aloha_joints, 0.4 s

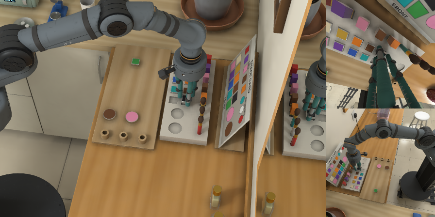R joints -8 19 67 57 -18 66 -75, 695 -74 53, -1 0 -100, 72 -70 0, 32. Torso joints 793. Base. Camera 237 -1028 1477, 21 54 -82, 94 -35 1
[-0.138, 0.331, 1.168, 1.000, -0.318, 1.149, -1.304, 0.25, 0.793, 0.000, 0.000, 0.000]

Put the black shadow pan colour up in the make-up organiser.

[-0.138, 0.333, 1.190, 0.998, -0.312, 1.125, -1.296, 0.20, 0.793, 0.000, 0.000, -0.001]
